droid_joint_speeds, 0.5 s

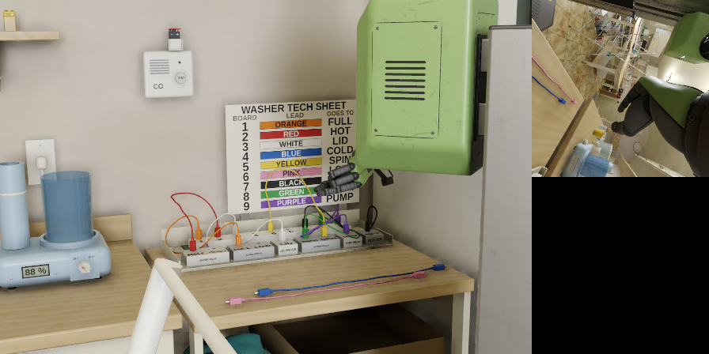R joints -45 89 83 72 -28, 378 -393 216, 79 50 -37, -53 85 1, 12, tips 14 28 124, 15 66 126, 6 43 74, -10 40 66. Torso joints 828. Base. Camera -244 1025 542, 46 -87 -19, -88 -47 -1

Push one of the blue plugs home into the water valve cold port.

[0.00, 0.00, 0.01, -0.01, 0.00, 0.88, 0.000, 0.000, 0.000, 0.000, 0.000, 0.000, 0.000, 0.000, 0.000, 0.000, 0.000, 0.000, 0.000, 0.000, 0.000, 0.275]
